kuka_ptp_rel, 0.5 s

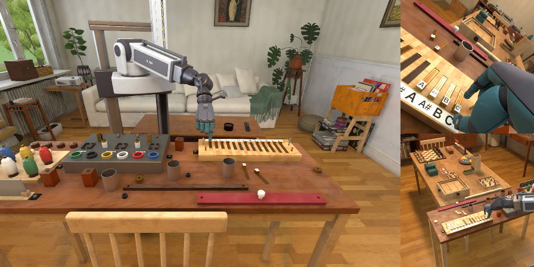R joints -31 78 28 -36 -53 68, 615 246 63, 7 4 -100, 94 -33 5, 14, tips 15 24 123, 15 70 123, 6 36 87, -9 31 79, -18 32 70. Torso joints 706. Base. Camera 1284 -46 426, -84 31 -44, 34 94 2

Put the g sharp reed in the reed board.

PTP_REL {A1 10.96, A2 7.06, A3 -21.3, A4 15.08, A5 -4.28, A6 -29.02}
GRIP(40.5)
SET_thumb({thumb_x -0.1, thumb_y -16.4, thumb_z -0.7})
SET_index({index_x 0.0, index_y 17.7, index_z -0.8})
